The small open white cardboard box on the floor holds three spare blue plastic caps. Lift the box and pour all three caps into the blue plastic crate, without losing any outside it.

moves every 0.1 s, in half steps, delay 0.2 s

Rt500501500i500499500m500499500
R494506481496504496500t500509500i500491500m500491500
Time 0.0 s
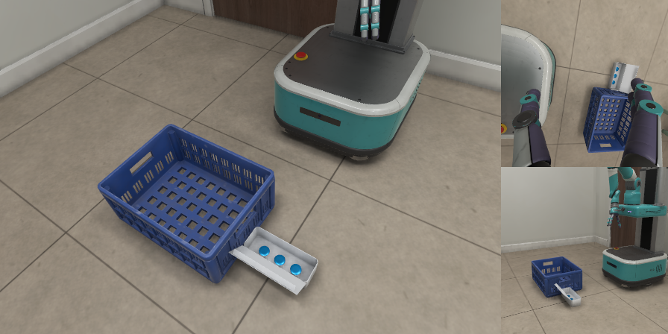C550 R558584410515595471466478409106t500437622i510562623m490562623e549465423

R484516455489510491500t500512500i500488500m500488500
R477524432484516488500t500511500i500489500m500489500
R472528421480522483500t500509499i500490499m500490499
R471526419478524482500t500507499i500490499m500490499
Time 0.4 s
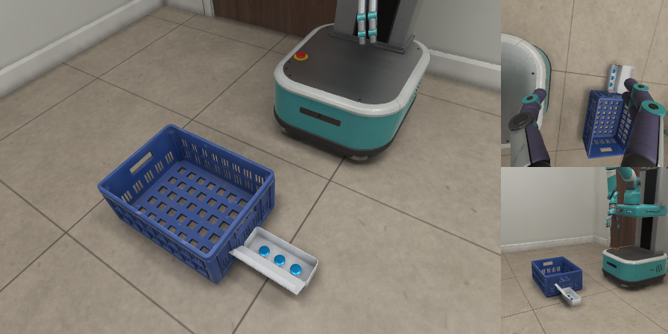C550 R556587402518592464459474412089t500447623i510551624m490551624e545469420

R470520422478526482500t500506500i500489500m500489500
R472516423478528482500t500506500i500488500m500488500
R471514429480528483500t500506500i500488500m500488500
R473512433483530483500t500507500i500489500m500489500
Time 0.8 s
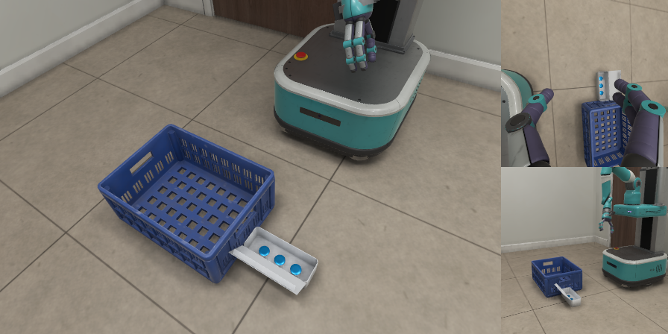C550 R549592384521582446438468428067t500456622i510537623m490537623e539478417

R474508435485532484500t500508500i500495500m500495500
R474506438488534484500t500509500i500496500m500496500
R475506442489534485500t500509500
R476504446492534485500t500501500i500495500m500495500
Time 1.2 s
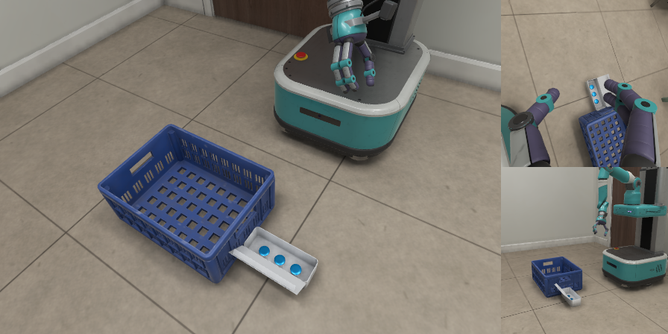C550 R544593372517575436422470444052t500464622i510530623m490530623e538485414

R477504448495534486500t500511498i500488498m500488498
R477502451495536486500t500505499i500497499m500497499
R480502454495536486500t500515497i500492498m500492498
R480502456498536486500t500498501i500506501m500506501
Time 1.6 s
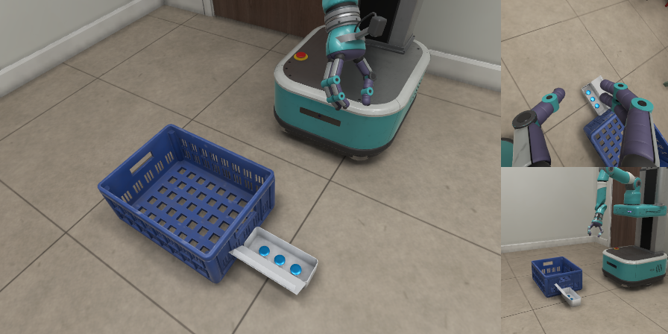C550 R539594359507570429407479470035t500473621i510522622m490522622e540489412

R481502458498536486500
R482502459498534486500
R482502462498534486500
R484502464498534486500
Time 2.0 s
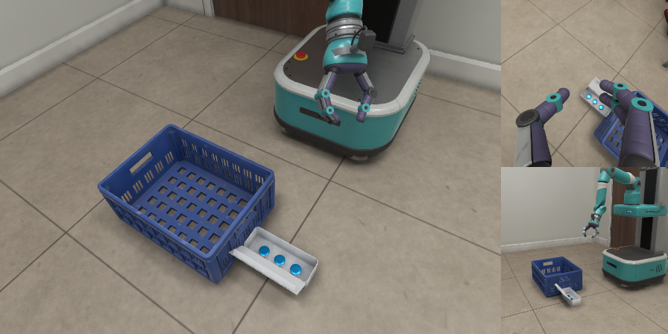C550 R535594351498569427401488491040t500472622i510527623m490527623e543492410

R483504466498536486500
R486506469499536484500
R487508471498534483500
R487510474498532483500
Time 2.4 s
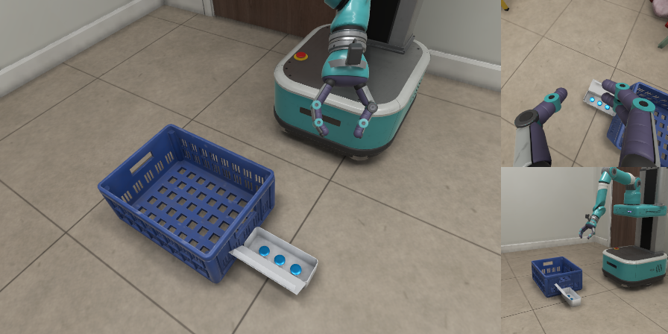C550 R531595344487569429401499516042t500471622i510528623m490528623e546495408

R490512477499530484500
R491510481499528487500
R495512486499524487500
R496508490499516490500
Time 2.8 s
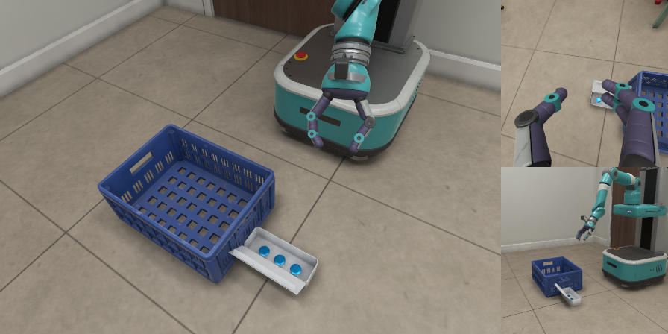C550 R529598339480570432408510537042t500471622i510528623m490528623e549499406

hold
hold
hold
R500504500
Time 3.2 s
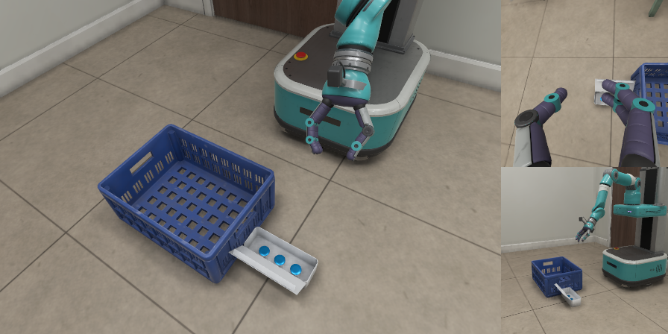C550 R529599338478571433411514544042t500471622i510528623m490528623e549500406

R500510500e500510500
R500518500e500518500
R500526500e500526500
R500534500e500534500
R500544500e500544500
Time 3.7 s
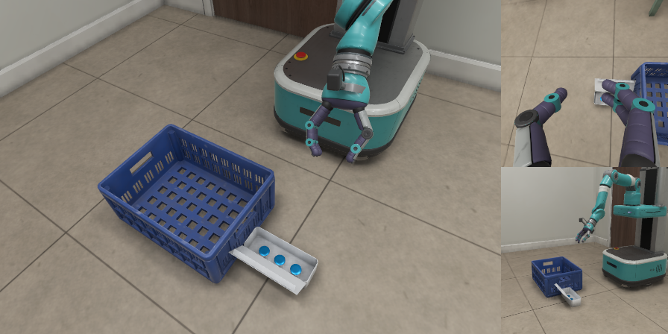C550 R529602338478571433411514544042t500471622i510528623m490528623e549504406

R500550500e500550500
R500554500e500554500
R500552500e500552500
R500550500e500550500
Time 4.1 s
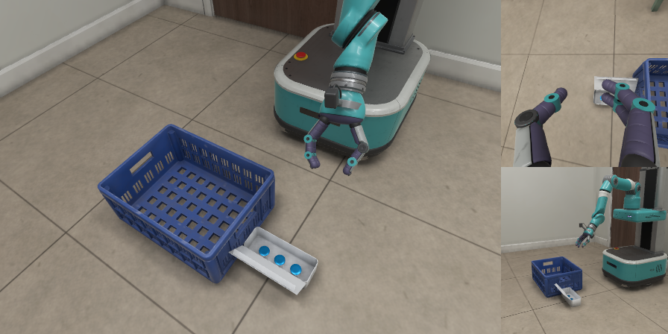C550 R529613338478571433411514544042t500471622i510528623m490528623e549514406

R500546500e500546500
R500544500e500544500
R500542500e500542500
R500540500e500540500
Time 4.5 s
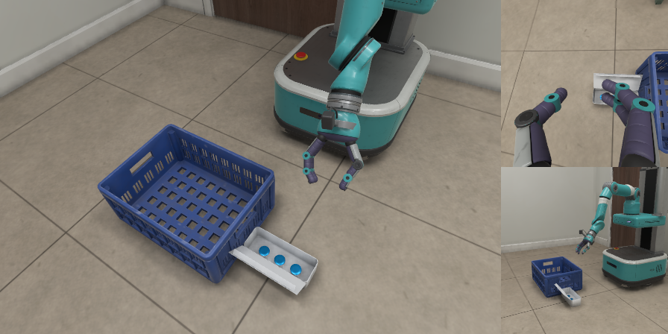C550 R529621338478571433411514544042t500471622i510528623m490528623e549524406

R500538500e500540500
R500542500e500542500
R499544501e500544500
R500544500e500544500
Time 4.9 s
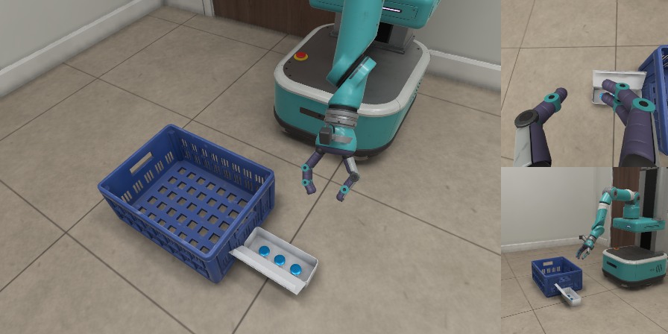C550 R529631338478571433411514544042t500471622i510528623m490528623e549532406

R500542500e500542500
R500540500e500540500
R500538500e500540500
R500544500e500546500
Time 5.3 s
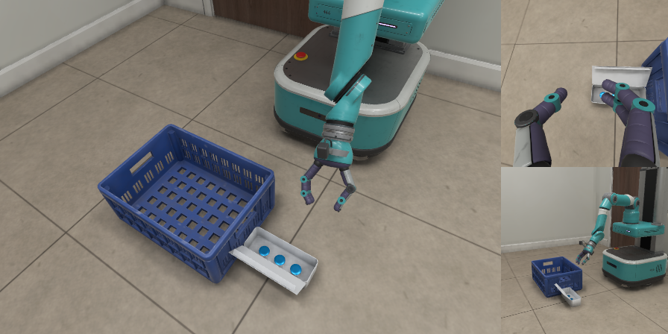C550 R529639338478571433411514544042t500471622i510528623m490528623e549541406

R500546500e500546500
R500544500e500546500
R500544500e500546500
R500548500e500548500
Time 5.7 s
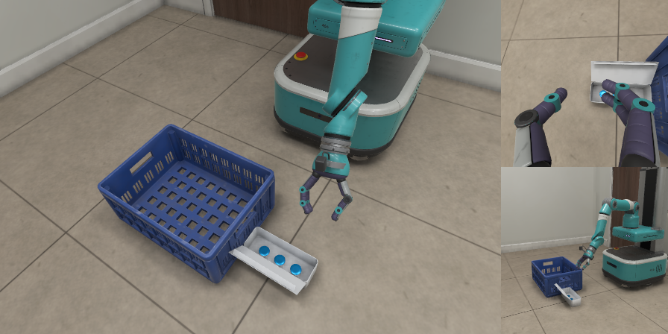C550 R529648338478571433411514544042t500471622i510528623m490528623e549550406

R500546500e500546500
R500544500e500544500
R500542500e500542500
R500542500e500542500
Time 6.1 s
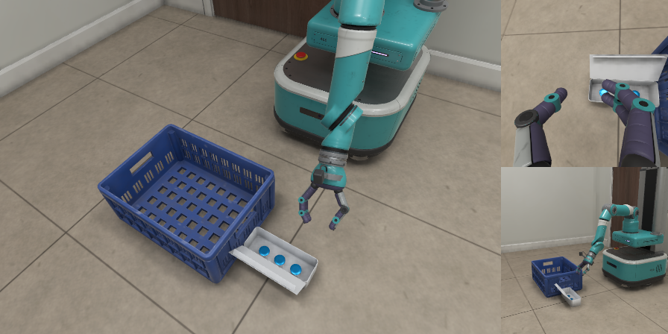C550 R529659338478571433411514544042t500471622i510528623m490528623e549560406

R500536500e500538500
R500528500e501530501
R500518500
R500510500
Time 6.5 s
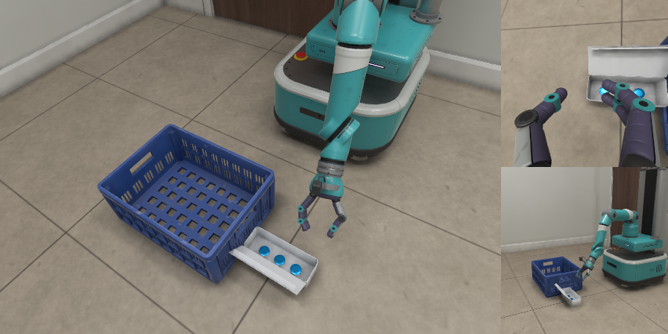C550 R529666338478571433411514544042t500471622i510528623m490528623e549568406

hold
hold
hold
R491502508504492507500t500502500i500498500m500498500
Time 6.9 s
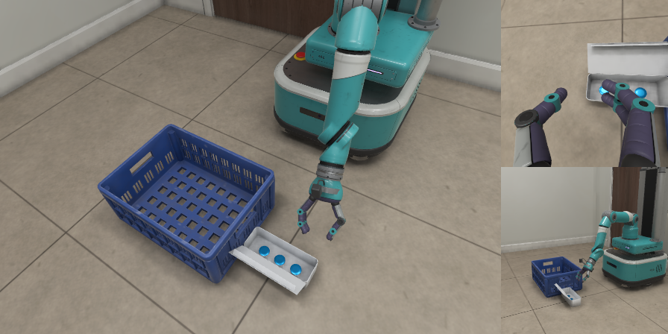C550 R529667338478571433411514544042t500471622i510528623m490528623e549569406

R483502517508482515500t500505500i500495500m500495500
R479502521509474519500t500505500
R477504523510472520500t500504499
R479508521512472522500t500513496i500490498m500490498
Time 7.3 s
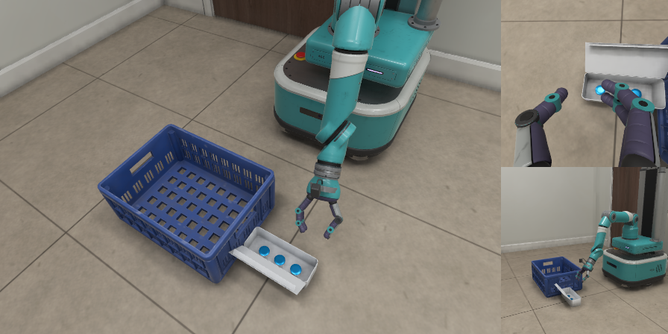C550 R526667341479572433406504534035t500475622i510525623m490524623e547568407

R480508520513472523500t500505499i500496499m500496499
R481510517513472521500t500498501i500501500m500501500
R482510516513472521500t500494502i500504501m500504501
R484514515512472522500
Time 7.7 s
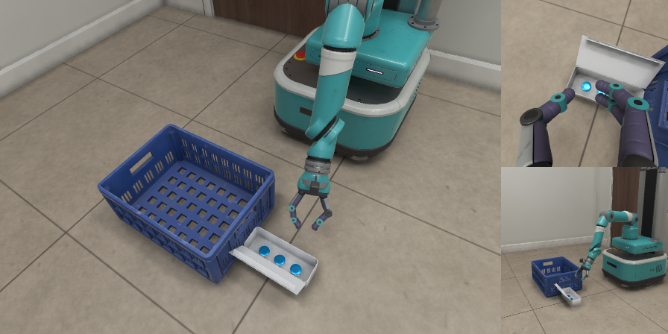C550 R522669345481574436402487514024t500481621i510519622m490519622e543568408

R485514513512470522500
R485516511512470522500
R487518509512472522500
R488520508512472522500
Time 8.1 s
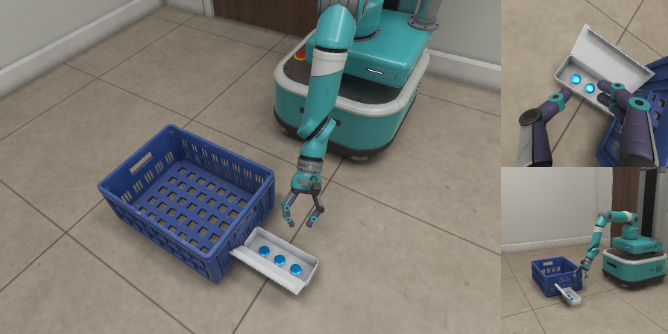C550 R519672348483577438404473494031t500477622i510522623m490522623e540569409

R488520508512472522500
R490522507513472521500
R491522505513472521500
R493524504512472522500
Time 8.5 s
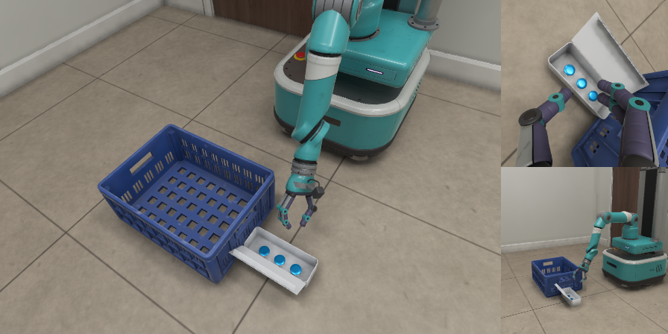C550 R516676350483579441413460472031t500477622i510522623m490522623e538572409

R491524502512472522500
R493526501512472522500
R493528501512470522500
R494530500512472522500
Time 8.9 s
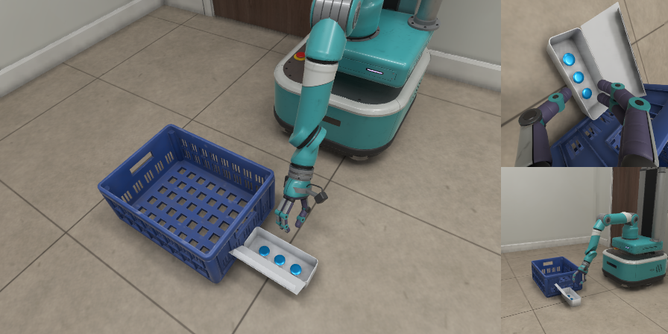C550 R515681350482581444427451452031t500477622i510522623m490522623e538577409

R494536500512474519500
R495554497508484512500
R492570497
R493568495
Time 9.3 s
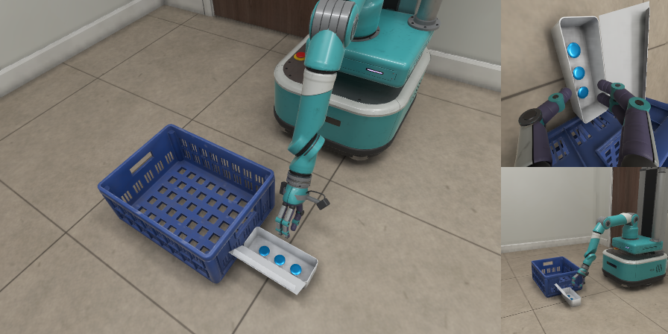C550 R513688350481583448446446435031t500477622i510522623m490522623e538585409

R496552496
R496536496
R497528497
hold
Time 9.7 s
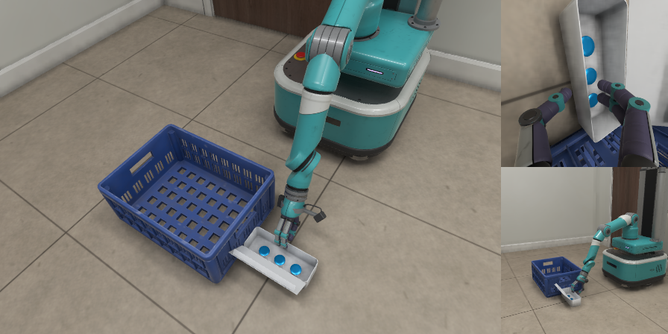C550 R512701349480583448447446435031t500477622i510522623m490522623e539599412

hold
hold
R500500500
Rt500504500i500496500m500496500
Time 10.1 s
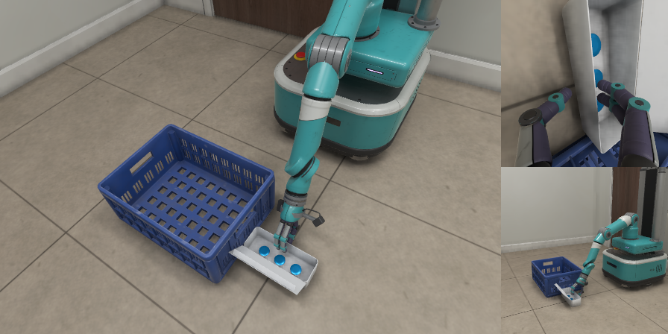C550 R512703349480583448446446435031t500477622i510522623m490522623e539602412

Rt500505500i500495500m500495500
Rt500505500
Rt500505500i500495500m500495500
Rt500505500i500495500m500495500
Rt500505500i500495500m500495500
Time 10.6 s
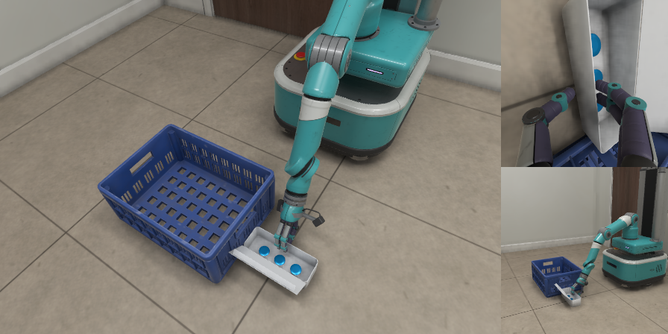C550 R512703349480583448446446435020t500483622i510517623m490517623e539602412

Rt500505500i500495500m500495500
Rt500505500i500495500m500495500
Rt500505500i500495500m500495500
Rt500505500i500495500m500495500
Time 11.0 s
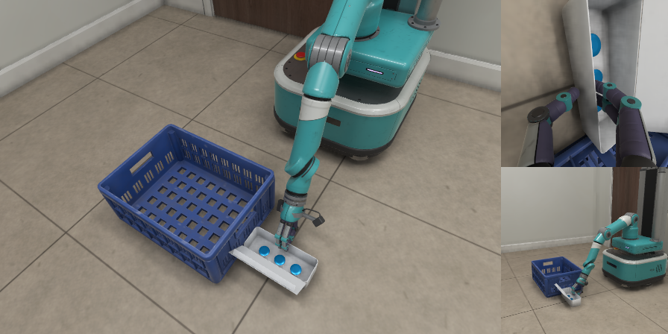C550 R512703349480583448446446435008t500489622i510511623m490511623e539602412

Rt500505500i500495500m500495500
Rt500503500i500495500m500495500
Rt500502499i500498499m500498499
Rt500504498i500497498m500497498
hold
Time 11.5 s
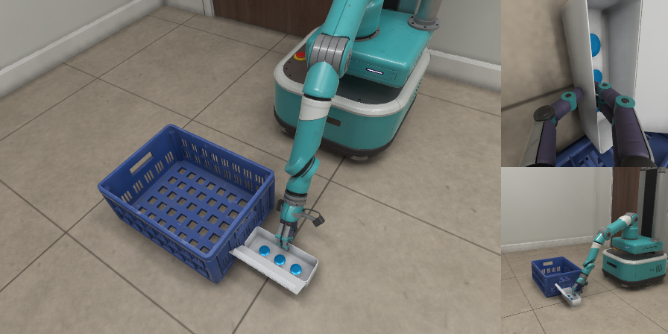C550 R512703349480583448446446435002t500492623i510508624m490508624e539602412

Rt500506498i500495498m500495498
hold
hold
R503500503499496501500
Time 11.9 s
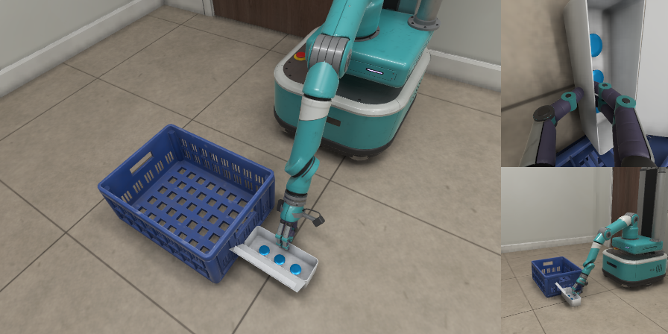C550 R512703349480583448446446435001t500492622i510508623m490508623e539602412

R508500506500494500500
R512500511500490500500
R516500512500488500500
R515500514500488500500
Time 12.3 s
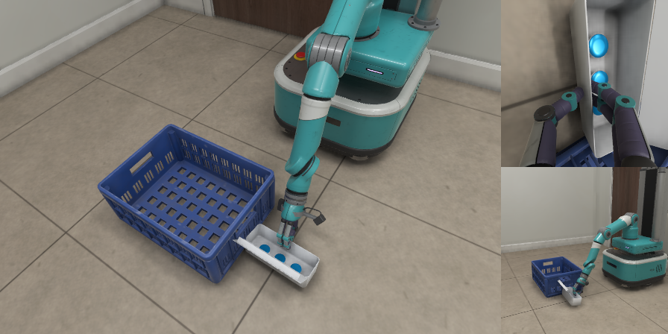C550 R514703350483583447450446432000t500492623i510508623m490507623e539600412

R513500512500490500500
R512500511500490500500
R511500509500492500500
hold
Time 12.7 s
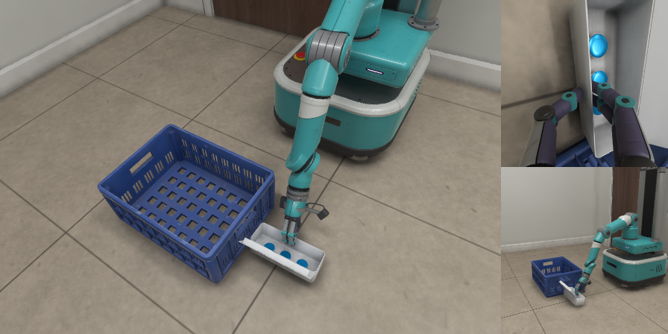C550 R517703353487583445456446429000t500493623i510508623m490507623e538598412

hold
hold
R500498500t500503499i500498500m500498500
Rt500501500i500499500m500499500
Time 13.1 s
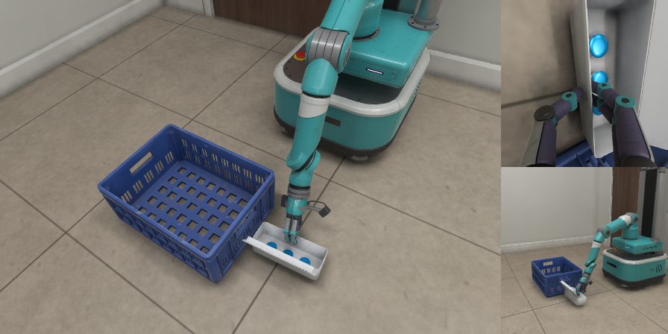C550 R517703353487583445456446428000t500492623i510508623m490507623e538598412

R500496500t500498500i500501500m500501500
R500496500t500497499i500502499m500503499
R500494500t500496499i500504499m500504499
R500492500t500491499i500508499m500508499
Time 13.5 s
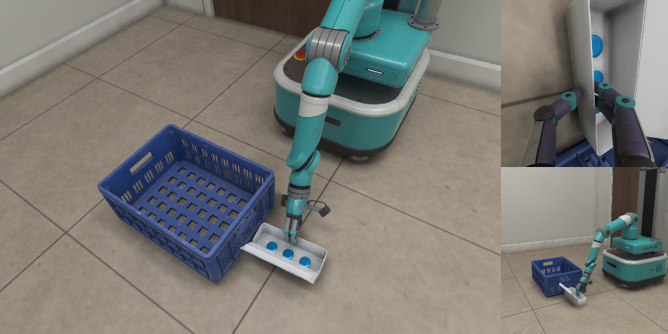C550 R517703353487583445456446428004t500491623i510509624m490509623e538597412

R500488500501500499500t500484500i500516500m500515500
R500482500t500483500i500516500m500516500
R500468500t500488500
R500456500499502499500m500507500
